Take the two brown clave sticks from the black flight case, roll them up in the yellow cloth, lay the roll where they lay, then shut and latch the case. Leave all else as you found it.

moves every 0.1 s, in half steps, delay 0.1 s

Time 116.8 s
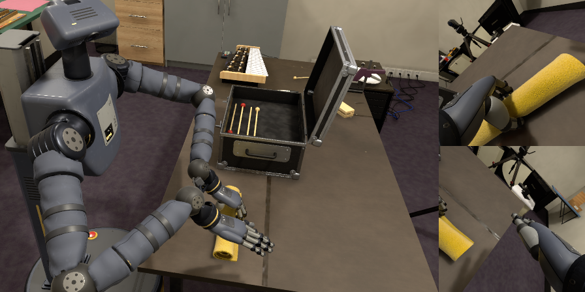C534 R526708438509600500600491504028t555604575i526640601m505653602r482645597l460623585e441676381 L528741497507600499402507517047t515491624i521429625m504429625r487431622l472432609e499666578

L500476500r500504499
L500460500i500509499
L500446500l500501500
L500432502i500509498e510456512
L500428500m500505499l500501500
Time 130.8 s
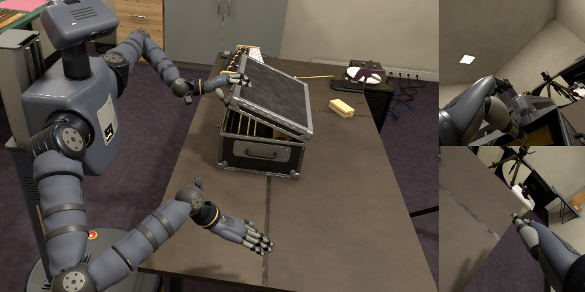C534 R526708438509600500600491504028t555604575i526641601m505653602r482645597l460623585e441676381 L532668582588548501452588500096t514518621i521397625m504398625r488397622l472399604e434643644

L486560496500502486500t502497501
L490552496500500488500t504496501
L488544496500500490500t501493503
L486532496499500492500t502491503
L482522497501500494500t502490503
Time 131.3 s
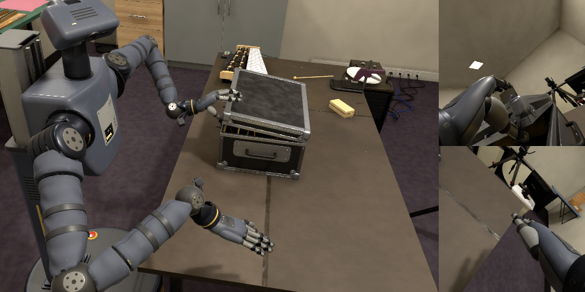C534 R526708438509600500600491504028t555604575i526641601m505653602r482645597l460623585e441676381 L527682582593537500463593500096t515517621i521399626m504394625r488393622l472396602e440647643

L480512501501502496500t504491502
Ri500499500 L480508501
Ri501503496 L482508501500500500500t502497500
L484508501
L475508502t499497501
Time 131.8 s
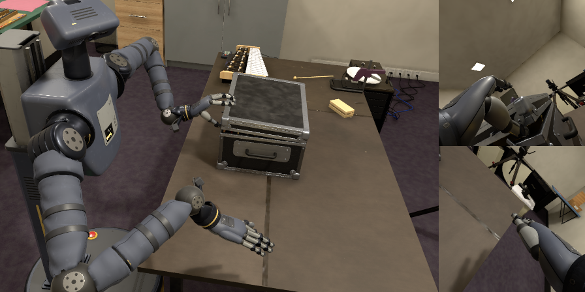C534 R526708438509600500600491504028t555604575i526639602m505653602r482645597l460623585e441676381 L522686583594534500466594500096t519511622i521399626m504394625r488393622l472396602e439648643

L465508504
Ri500503496 L463508506t497500501
Ri500499500 L467506505t497503500
Ri500503496 L479502503t498504499
hold
